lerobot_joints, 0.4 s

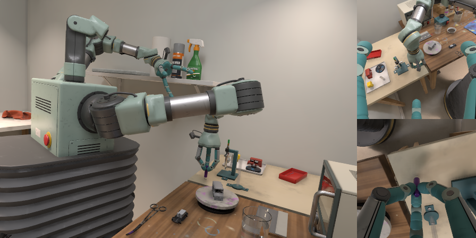R joints 111 47 -116 110 -106 90 -122, 467 -251 55, 0 0 -100, 90 -44 0, 4, tips 0 -9 145, 9 5 146, -10 5 146. L joints 145 25 -132 95 -147 -56 47, 452 -42 393, -5 -87 -49, -95 -11 29, 142, tips 0 82 147, 71 -41 147, -71 -41 147. Torso joints 246. Base. Camera -286 -778 370, 72 68 -14, 69 -71 9
{"right_j1.pos": 111.5, "right_j2.pos": 47.0, "right_j3.pos": -116.4, "right_j4.pos": 110.2, "right_j5.pos": -106.4, "right_j6.pos": 89.9, "right_j7.pos": -121.8, "right_grip.pos": 3, "right_thumb_x.pos": 0.0, "right_thumb_y.pos": -9.4, "right_thumb_z.pos": 145.5, "right_index_x.pos": 9.0, "right_index_y.pos": 5.4, "right_index_z.pos": 145.5, "right_middle_x.pos": -9.5, "right_middle_y.pos": 5.2, "right_middle_z.pos": 145.9, "left_j1.pos": 145.4, "left_j2.pos": 24.8, "left_j3.pos": -132.2, "left_j4.pos": 94.7, "left_j5.pos": -147.0, "left_j6.pos": -55.5, "left_j7.pos": 46.6, "left_grip.pos": 100, "left_thumb_x.pos": 0.0, "left_thumb_y.pos": 82.0, "left_thumb_z.pos": 146.6, "left_index_x.pos": 71.1, "left_index_y.pos": -41.0, "left_index_z.pos": 146.5, "left_middle_x.pos": -71.1, "left_middle_y.pos": -41.0, "left_middle_z.pos": 146.5, "t1.pos": 246.4, "forward.pos": 0.0, "left.pos": 0.0, "turn_left.pos": 0.0}

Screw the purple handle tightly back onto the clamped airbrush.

{"right_j1.pos": 119.8, "right_j2.pos": 46.4, "right_j3.pos": -114.6, "right_j4.pos": 107.7, "right_j5.pos": -101.6, "right_j6.pos": 98.4, "right_j7.pos": -125.2, "right_grip.pos": 6, "right_thumb_x.pos": 0.0, "right_thumb_y.pos": 7.7, "right_thumb_z.pos": 134.8, "right_index_x.pos": -12.9, "right_index_y.pos": -7.3, "right_index_z.pos": 129.2, "right_middle_x.pos": 12.5, "right_middle_y.pos": -7.7, "right_middle_z.pos": 130.0, "left_j1.pos": 145.4, "left_j2.pos": 24.8, "left_j3.pos": -132.2, "left_j4.pos": 94.8, "left_j5.pos": -147.0, "left_j6.pos": -55.5, "left_j7.pos": 46.6, "left_grip.pos": 100, "left_thumb_x.pos": 0.0, "left_thumb_y.pos": 82.0, "left_thumb_z.pos": 146.6, "left_index_x.pos": 71.1, "left_index_y.pos": -41.0, "left_index_z.pos": 146.5, "left_middle_x.pos": -71.1, "left_middle_y.pos": -41.0, "left_middle_z.pos": 146.5, "t1.pos": 246.5, "forward.pos": 0.1, "left.pos": -0.1, "turn_left.pos": 0.0}
